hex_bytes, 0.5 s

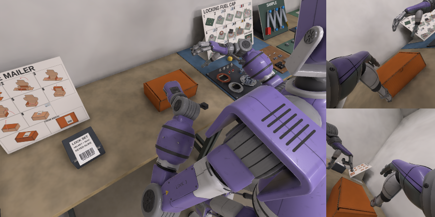R 195 508 742, -77 63 -10, -62 -78 -11, 84, tips 15 -2 124, 21 96 126, 4 96 125, -12 97 121. L 58 567 548, -10 89 45, 26 46 -85, 65, tips 15 9 124, 15 -98 126, 6 -43 74, -10 -40 66. Base. Camera 1520, 3 77 64, 100 -3 0

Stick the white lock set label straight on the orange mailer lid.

8008008008008008002128008008008008008008008008008008008003F4A217586A8AF18C167C8027BB7FA8008107F18057FB8037FC8007FE800800800
